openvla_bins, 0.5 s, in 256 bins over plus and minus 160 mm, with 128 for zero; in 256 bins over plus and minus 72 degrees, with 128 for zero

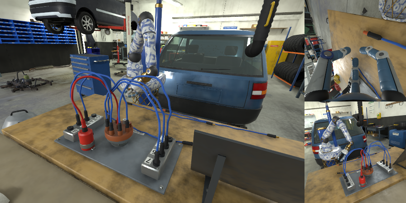R -175 -49 952, -69 52 51, 43 86 -29, 27, tips 0 -22 147, 18 10 146, -19 11 146. Base. Camera 432, 3 -92 -39

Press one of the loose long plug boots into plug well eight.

146 146 162 156 115 119 49 128 128 128 128 128 128 128 128 128 128 128 128
